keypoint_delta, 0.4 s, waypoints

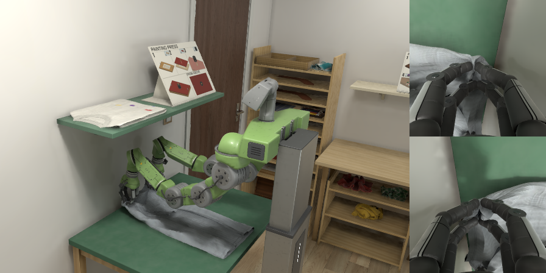R -237 979 1965, -18 98 10, 83 20 -52, 0, tips 18 -4 147, 18 12 147, -18 8 148, -18 -7 147. L -341 979 1787, -18 98 10, -88 -21 42, 0, tips 18 0 147, 18 -15 146, -18 -5 147, -18 4 147. Base. Camera 1854, 2 33 94, 100 -5 0

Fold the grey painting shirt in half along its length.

R508492496483493510483496511t500531478i500455469m500454464r500544465 L507491495481493512488499508t500469478i500544471m500542466r500457465 B501500500
